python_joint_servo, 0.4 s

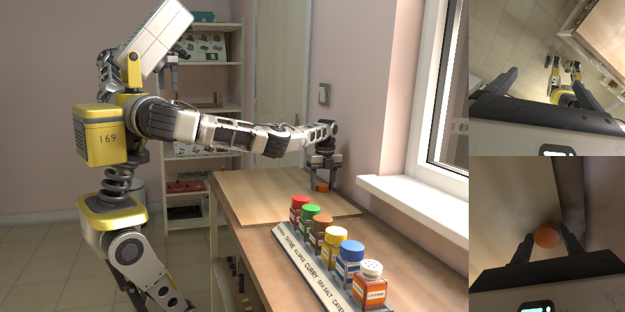R joints 75 27 -67 44 -110 91 130, 599 -287 29, 0 1 -100, 90 -44 -1, 56. L joints 159 60 -114 114 -45 110 -125, 280 259 360, 0 0 -100, 0 -100 0, 110. Torso joints 409. Base. Camera -340 -1083 452, 56 79 -25, 82 -58 0
right.servo_j([1.307, 0.472, -1.173, 0.769, -1.923, 1.589, 2.268])
right.gripper.move(0.056)
left.servo_j([2.769, 1.041, -1.986, 1.987, -0.777, 1.925, -2.174])
left.gripper.move(0.110)
torso.move(0.409)
base.move(0.000, 0.000, 0.000)

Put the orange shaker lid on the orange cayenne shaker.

right.gripper.move(0.016)
